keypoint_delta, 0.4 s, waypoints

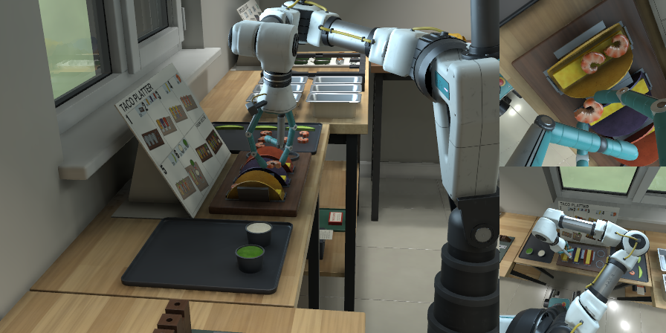R 35 521 1362, -5 98 18, -30 -18 94, 54, tips 0 53 154, 20 11 200, -22 12 200. Camera 614, -2 36 93, 100 4 0

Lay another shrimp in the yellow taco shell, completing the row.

R498500464495497512501504483t500500500i495500499m505500499
